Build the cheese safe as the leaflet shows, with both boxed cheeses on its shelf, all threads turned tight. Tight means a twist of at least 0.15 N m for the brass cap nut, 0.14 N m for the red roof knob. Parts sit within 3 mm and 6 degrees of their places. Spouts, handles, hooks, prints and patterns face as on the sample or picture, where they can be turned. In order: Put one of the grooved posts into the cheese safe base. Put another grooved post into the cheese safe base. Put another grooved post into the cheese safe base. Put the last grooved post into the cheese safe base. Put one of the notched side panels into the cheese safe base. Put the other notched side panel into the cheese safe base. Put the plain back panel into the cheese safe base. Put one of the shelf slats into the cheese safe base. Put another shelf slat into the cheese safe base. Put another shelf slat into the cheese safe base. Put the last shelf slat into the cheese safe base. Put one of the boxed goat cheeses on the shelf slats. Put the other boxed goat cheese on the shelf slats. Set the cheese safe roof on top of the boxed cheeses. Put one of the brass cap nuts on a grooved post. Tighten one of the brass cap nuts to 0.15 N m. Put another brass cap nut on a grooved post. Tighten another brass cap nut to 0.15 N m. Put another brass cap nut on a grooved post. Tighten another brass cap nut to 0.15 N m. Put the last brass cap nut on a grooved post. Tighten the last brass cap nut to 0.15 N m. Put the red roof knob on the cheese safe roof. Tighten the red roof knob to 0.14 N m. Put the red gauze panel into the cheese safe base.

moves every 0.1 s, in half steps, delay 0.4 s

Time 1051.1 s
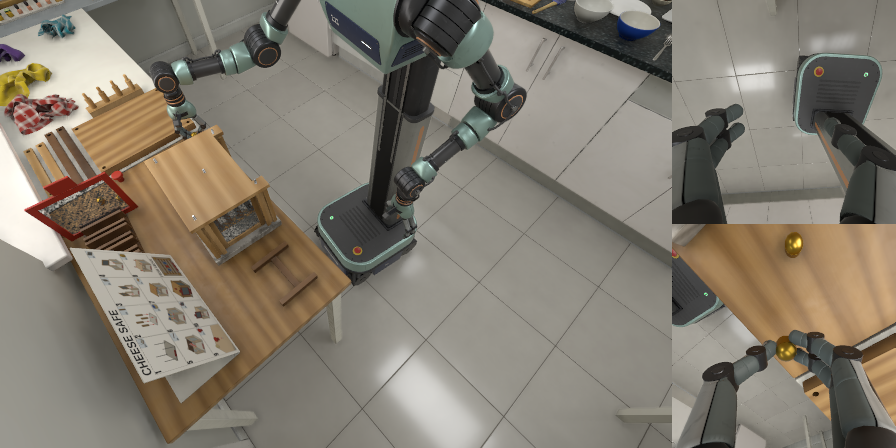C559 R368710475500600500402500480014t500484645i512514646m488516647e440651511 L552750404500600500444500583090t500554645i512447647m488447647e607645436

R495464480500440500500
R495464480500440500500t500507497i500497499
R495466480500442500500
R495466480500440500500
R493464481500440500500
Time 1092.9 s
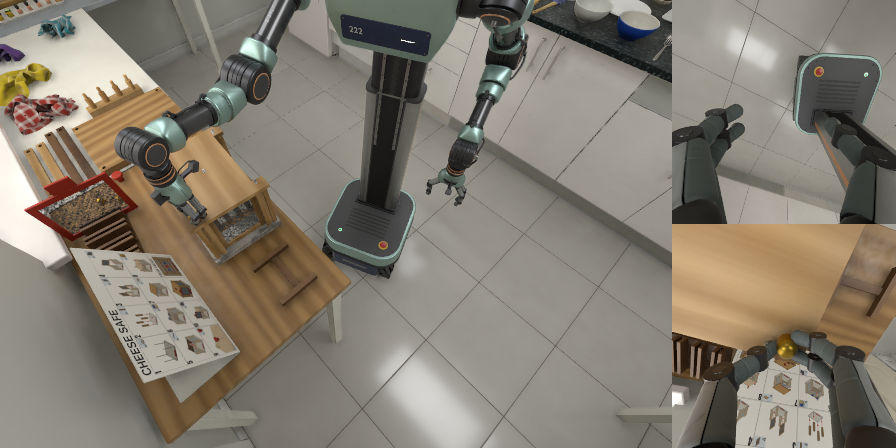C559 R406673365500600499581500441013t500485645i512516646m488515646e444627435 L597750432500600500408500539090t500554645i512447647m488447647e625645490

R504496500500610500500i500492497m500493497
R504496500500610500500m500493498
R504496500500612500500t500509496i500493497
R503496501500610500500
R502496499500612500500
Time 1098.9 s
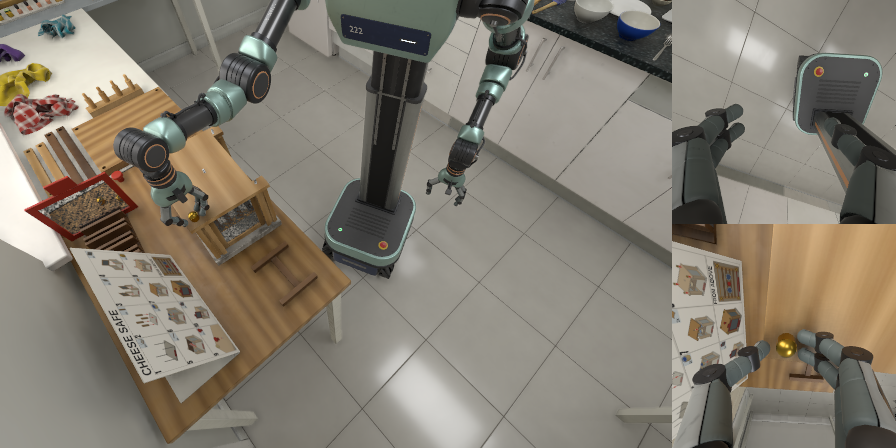C559 R406673364500600500564500577030t500476645i512523647m488523647e444625434 L597750432500600500408500539090t500554645i512447647m488447647e625645490

Rt500510496i500493497m500492497
R499498503500524500500t500511495i500492497m500491496
R499498503500568500500t500506497i500496498m500494497
R499496503500600500500t500508497i500495498m500493497
R500496504500610500500t500509497i500494498m500491497
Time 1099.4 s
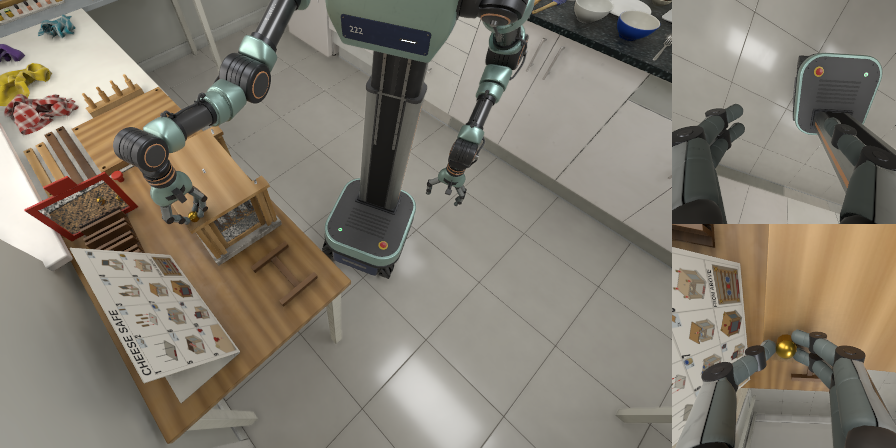C559 R406673365500600500566500575017t500483645i512516646m488517647e443625434 L597750433500600500408500539090t500554645i512447647m488447647e625645490

R500496504498610501500t500511495i500491497m500489496
R500496504498610501500
R500496504500610500500i500492497
R500496504500610500500t500511495i500491497m500488496
R502496504500610500500t500513494i500489496m500486495
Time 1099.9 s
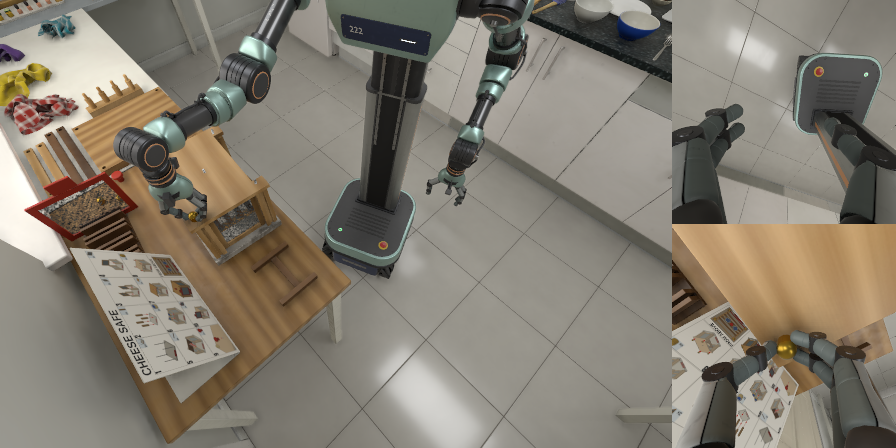C559 R406673365500600500600500510014t500485644i512515646m488517646e443626435 L597750432500600500408500539090t500554645i512447647m488447647e625645490

R501496502500610500500t500515493i500487495m500485494
R499496503500610500500
R499496503500610500500
R499496503501594502500i500488496m500486495
R499496503501566502500
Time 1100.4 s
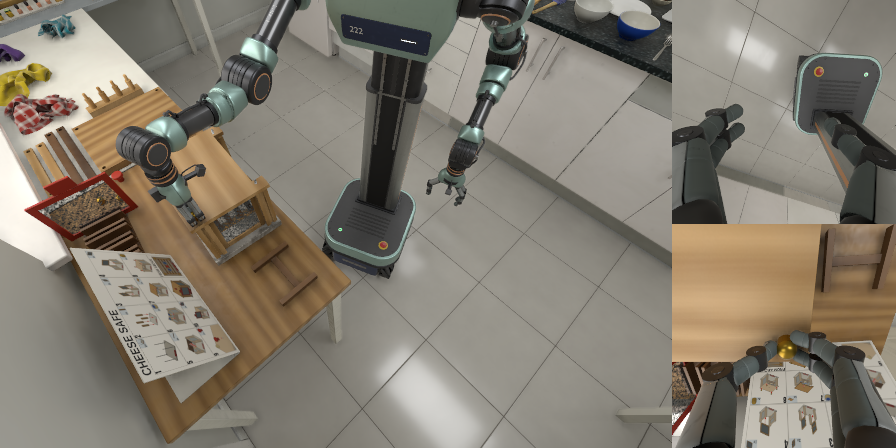C559 R407673366500600500559500419013t500485644i512515645m488516646e444627435 L597750432500600500408500539090t500554645i512447647m488447647e625645490

R499496503500546500500
R499498503500482500500
R497498504500462500500
hold
hold
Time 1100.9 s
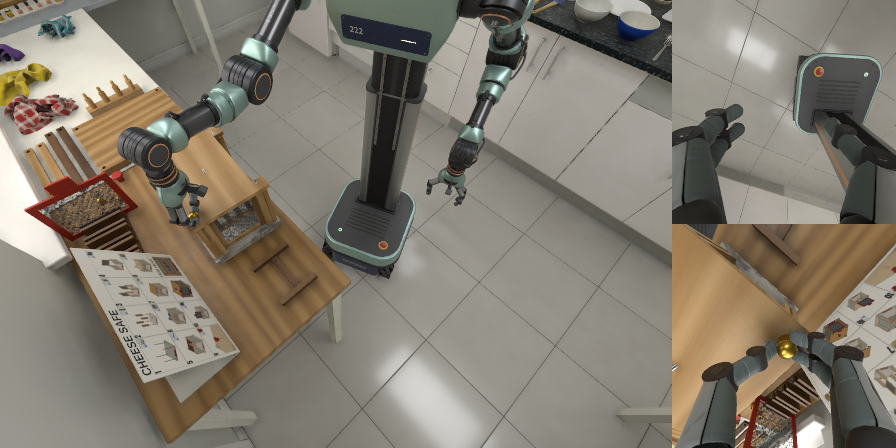C559 R407673366500600501482500402013t500485644i512514645m488516646e444627435 L597750432500600500408500539090t500554645i512447647m488447647e625645490

hold
R497498504500492500500t500508497i500495498m500493498
R497498504500484500500t500501500i500499500m500499500
R497498504500484500500t500498500i500501500m500501500
R499498503500486500500t500497500i500502500m500503500
R499498503500486500500t500496500i500503500m500504500
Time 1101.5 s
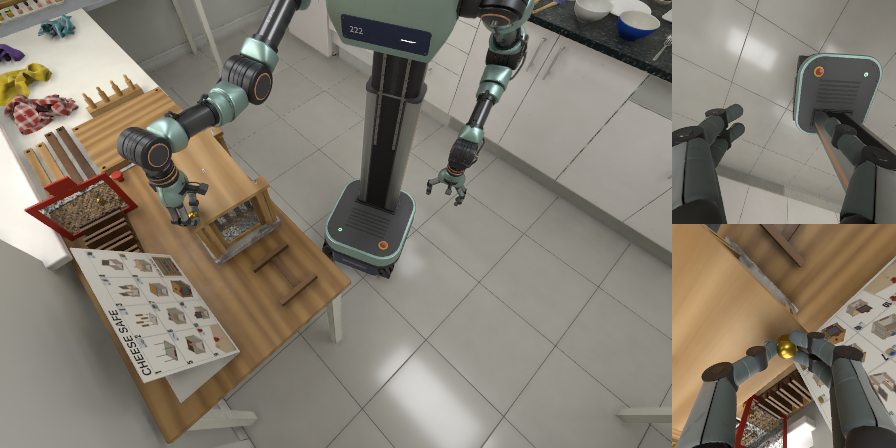C559 R407673366500600500494500400013t500485644i512514646m488516646e444627435 L597750432500600500408500539090t500554645i512447647m488447647e625645490

R500498504499486498500t500495500i500506500m500506500
R502498504499488498500t500495500i500507500m500504500
R501498502500490500500i500505500
R503498501500492500500t500498501i500502500m500501500
hold
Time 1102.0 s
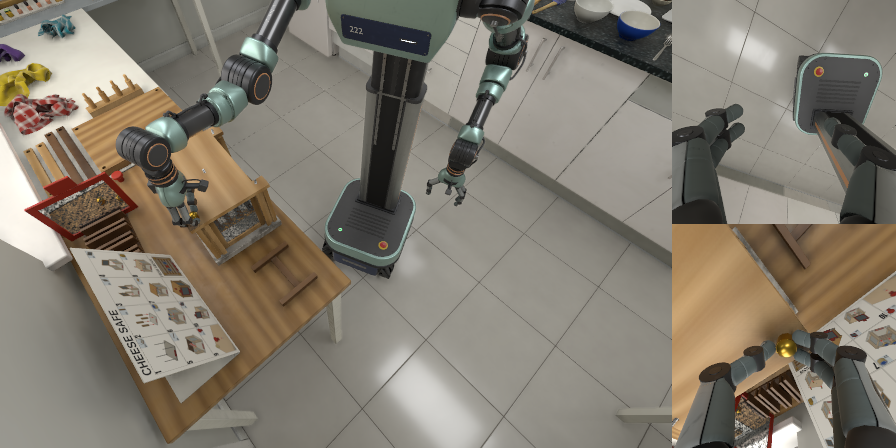C559 R407673366500600500507500400020t500481645i512518646m488519646e444627435 L597750432500600500408500539090t500554645i512447647m488447647e625645490

hold
Rt500499500
R499498503t500504500i500496500m500496500
R499498503498504501500t500511500i500488500m500489500
R498498501498506501500t500506498i500496499m500496499
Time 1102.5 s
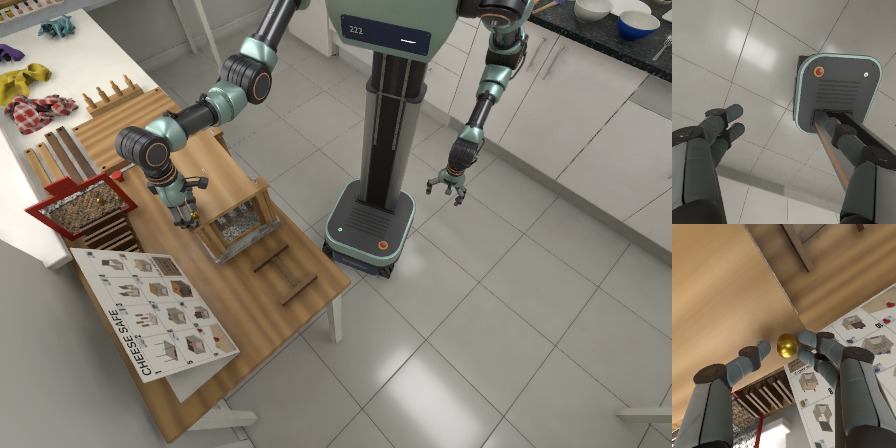C559 R407673366500600500516500401030t500476646i512524647m488523646e444627435 L597750432500600500408500539090t500554645i512447647m488447647e625645490

R500498500500504500500t500502500i500498500m500498500
Rt500503499i500497499m500498499
Rt500513496i500489497m500490497
Rt500522490i500483494m500484494
Rt500524488i500480492m500482493
R501496502500504500500
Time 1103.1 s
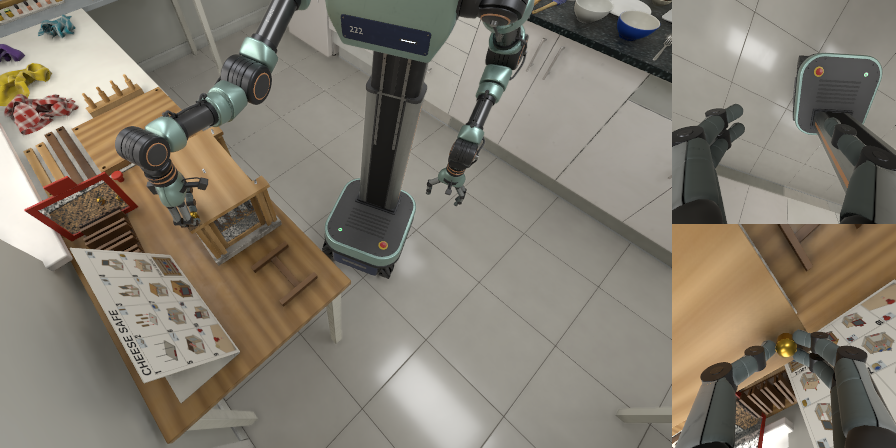C559 R407673366500600500513500401018t500482645i512518646m488517646e444627435 L597750432500600500408500539090t500554645i512447647m488447647e625645490

R502496504500524500500t500518491i500485494m500488495
R504496503500548500500t500519491
R504496503500558500500t500516493i500486495m500490496
R503496501500560500500t500518491i500485494m500488495
R503496501501558502500t500521490i500483493m500485494
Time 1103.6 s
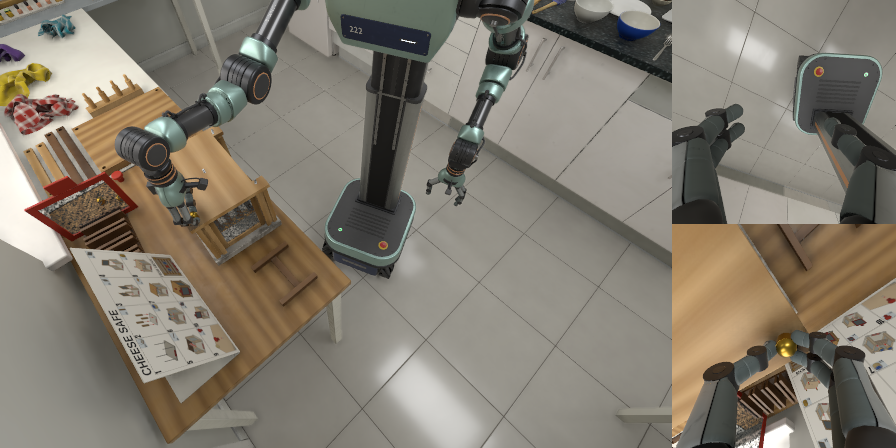C559 R406673366500600500511500401012t500485645i512516646m488514645e444626435 L597750432500600500408500539090t500554645i512447647m488447647e625645490

R503496501501556502500t500523488i500482492m500483493
R501496502500544500500
R501498502500480500500
Ri500483493
hold
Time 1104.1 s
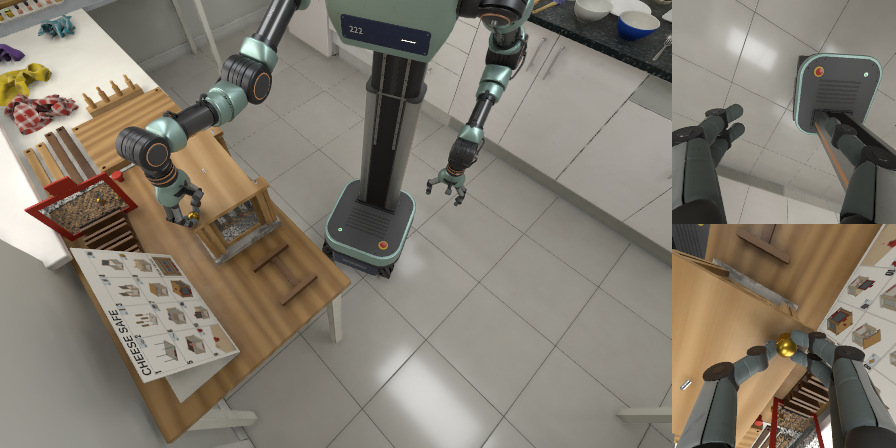C559 R407673366500600500462500408012t500485645i512515646m488514645e444627435 L597750433500600500408500539090t500554645i512447647m488447647e625645490

hold
hold
R501498502499492498500t500512495i500491497m500491497
R499496503499484498500t500501500i500499500m500499500
R499496503500482500500t500499500i500501500m500501500
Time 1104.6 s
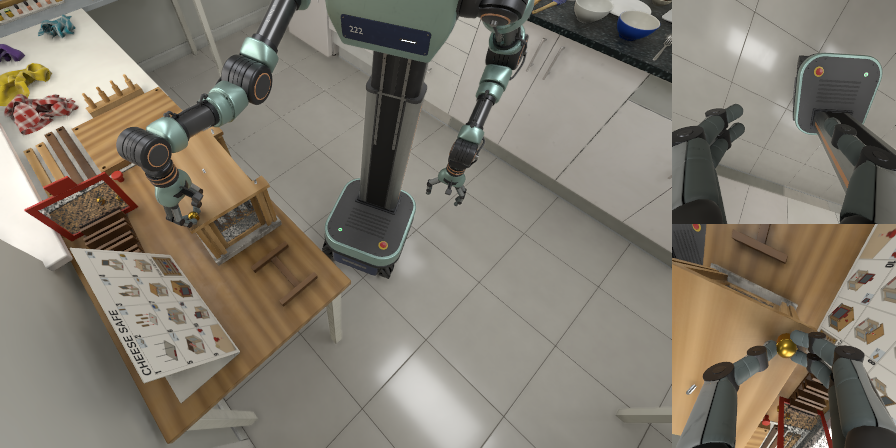C559 R407673366500600501461500408012t500485645i512515646m488514646e444627435 L597750433500600500408500539090t500554645i512447647m488447647e625645490

R501498502500482500500t500497500i500502500m500503500
Rt500497500i500503500m500504500
R502498504500496500500t500493500i500506500m500508500
Rt500493500i500506500m500508500
Rm500506500
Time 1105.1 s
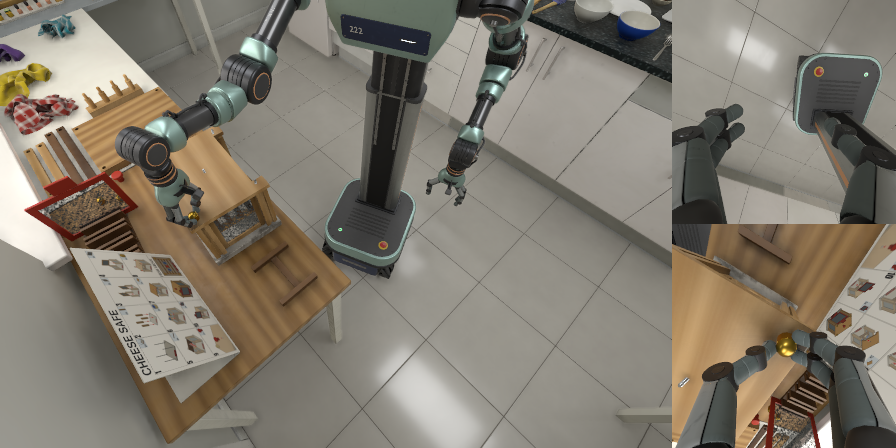C559 R407673366500600500471500404016t500483645i512517647m488515646e444627435 L597750432500600500408500539090t500554645i512447647m488447647e625645490

R501496502m500502500
R501480502
R497464504498498501500
R483456511498482501500
R466460522500462500500
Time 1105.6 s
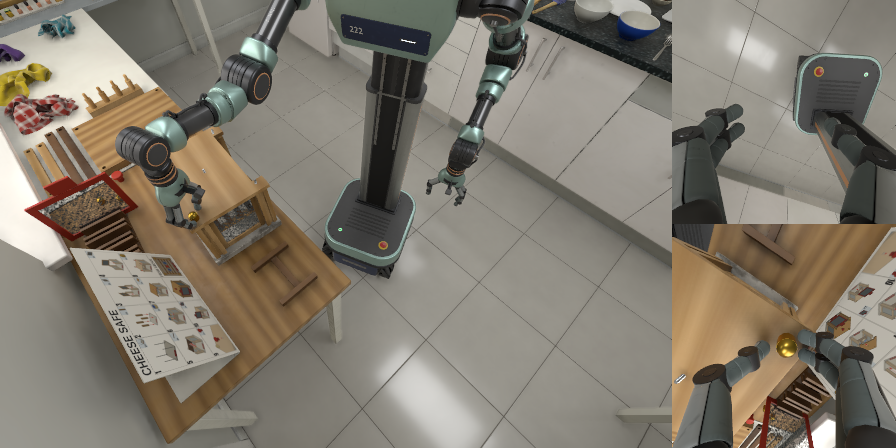C559 R407673366500600500474500403031t500475645i512523647m488524646e444627435 L597750432500600500408500539090t500554645i512447647m488447647e625645490

R446474532500448500500
R436492537500444500500
R435502535500446500500
R444506531500452500500
R458506523500464500500
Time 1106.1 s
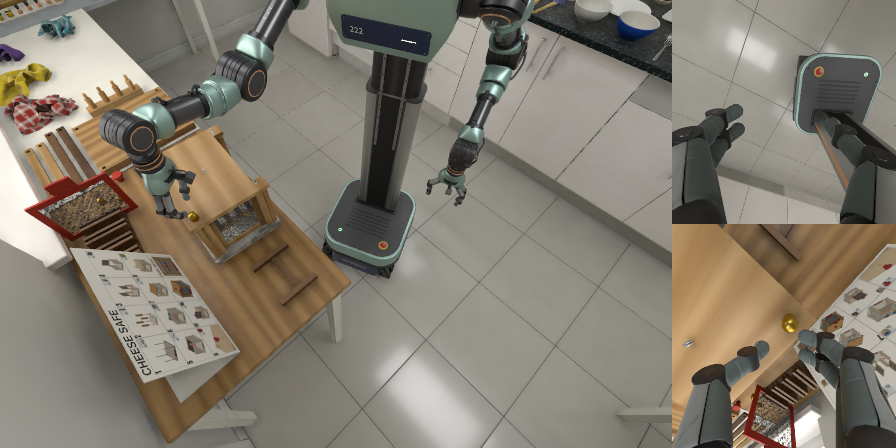C559 R402664368500600500493500400032t500475645i512524647m488524646e441625435 L597750432500600500408500539090t500554645i512447647m488447647e625645490

R476502514500476500500
R488500508
hold
hold
hold
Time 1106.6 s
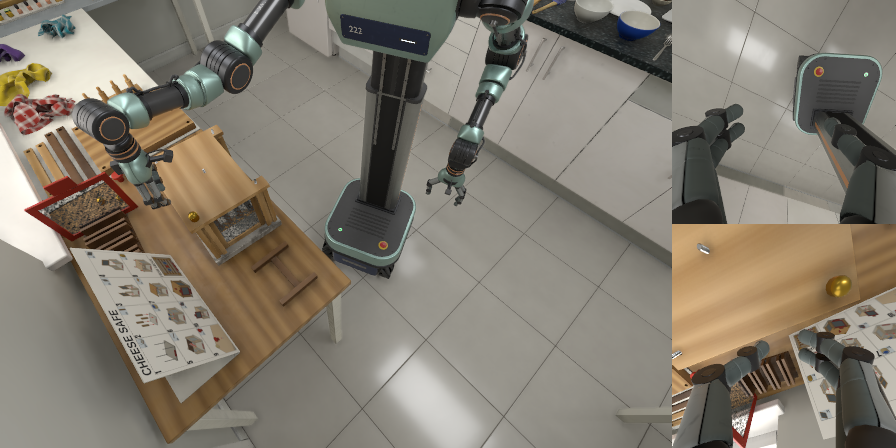C559 R387665376501600500535500406032t500475645i512524647m488524646e432622440 L596750433500600500408500539090t500554645i512447647m488447647e625645490

R502498504500498500500
B502498499
B507493497
R500498500 B514486493
B522478489
B529471486
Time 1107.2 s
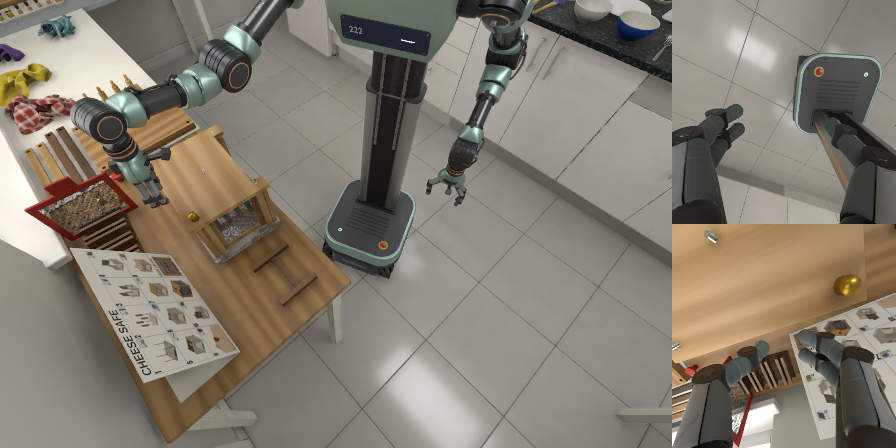C559 R386665377500600500539500408032t500475645i512524647m488524646e431621440 L596750432500600500408500539090t500554645i512447647m488447647e625645490

B534466483
B538461481
B542457479
B544455478
B546453477
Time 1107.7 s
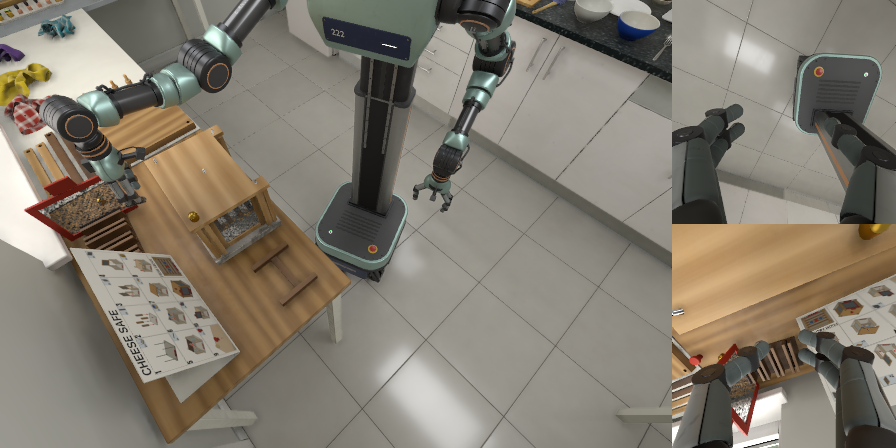C559 R368665377500600500535500406032t500475645i512524647m488524646e418621439 L580750425500600500410500543090t500554645i512447647m488447647e613645483

B546453477
B545454477
B543456478
B540459480
B536464482
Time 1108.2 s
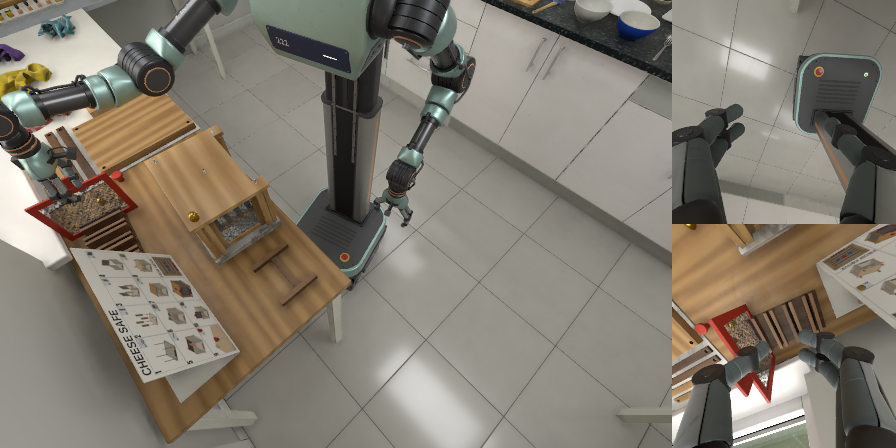C559 R326665380500600500527500404032t500475645i512524647m488524646e383621438 L542750410500600500413500550090t500554645i512447647m488447647e581645465

B529470485
B523476488
B516484492
B509491495
hold
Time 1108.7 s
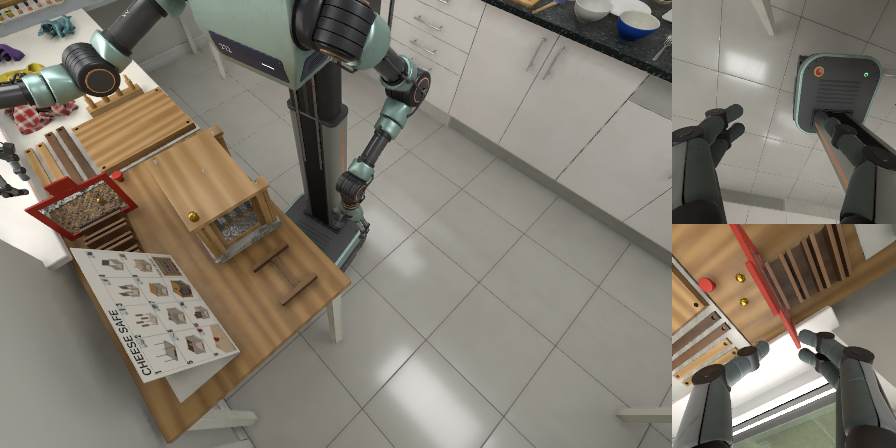C559 R289666387501600500520500402032t500475645i512524647m488524646e349621440 L506750400500600500418500557090t500554645i512447647m488447647e549645451

hold
hold
hold
hold
hold
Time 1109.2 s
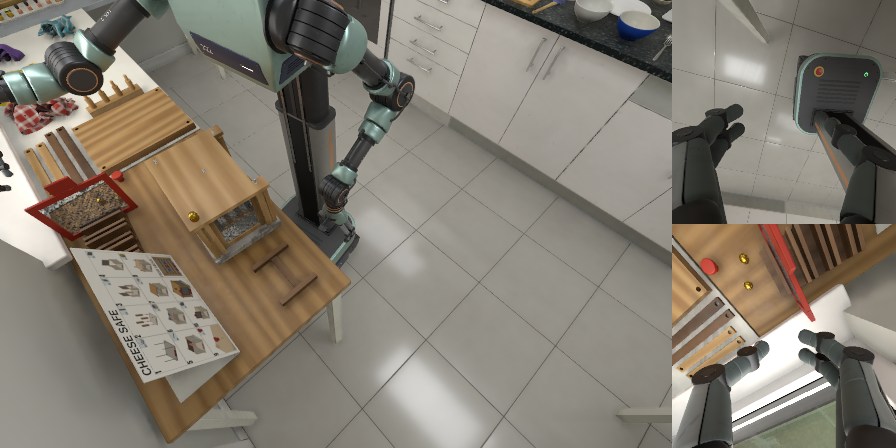C559 R279665389501600500518500402032t500475645i512524647m488524646e337621441 L497750397500600500419500558090t500554645i512447647m488447647e538645447

hold
R504496503
hold
hold
R508506516500498500500
